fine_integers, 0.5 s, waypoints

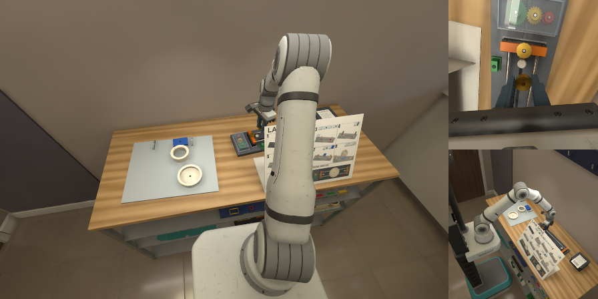R 624 -142 109, 0 0 -100, 95 33 0, 25. Base. Head -9 52. Camera -1 139 763, 61 -9 -78, -15 -99 0
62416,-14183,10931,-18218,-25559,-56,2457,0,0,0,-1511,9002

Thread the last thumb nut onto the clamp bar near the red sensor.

63824,-28284,10923,-14691,-27770,18,1335,21,4,-2,-1539,8992
